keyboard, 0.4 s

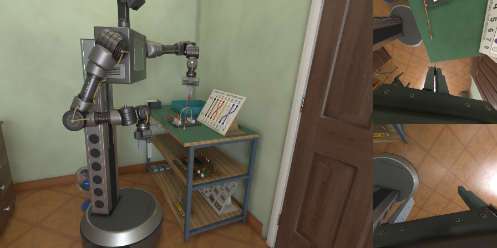R -189 461 1002, 10 98 -20, 52 -22 -82, 110. L 31 222 1407, -4 96 -29, 100 3 -4, 5. Base. Camera 1265, 1 28 96, 100 -5 0

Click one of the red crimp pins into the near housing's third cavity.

L> a14 f34 w10 q22 x5
